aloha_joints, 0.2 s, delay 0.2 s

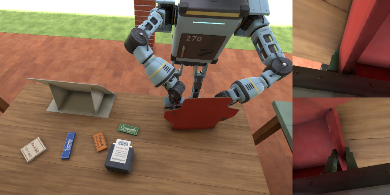R joints 110 24 -125 91 96 -56 54, 481 -139 59, -2 3 -100, 17 -99 -3, 21. L joints 87 23 -99 85 92 -78 70, 411 90 23, -31 -6 -95, 16 -99 1, 13. Torso joints 482. Base. Camera 1016 -225 867, -61 -8 -79, -13 99 0
[1.521, 0.407, -1.726, 1.486, 1.611, -1.359, 1.220, 0.12, 1.925, 0.418, -2.178, 1.584, 1.681, -0.982, 0.934, 0.19, 0.482, 0.000, 0.000, 0.000]

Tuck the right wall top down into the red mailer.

[1.505, 0.391, -1.722, 1.427, 1.654, -1.382, 1.169, 0.12, 1.851, 0.266, -2.179, 1.395, 1.826, -1.221, 0.842, 0.40, 0.480, 0.000, 0.000, 0.000]
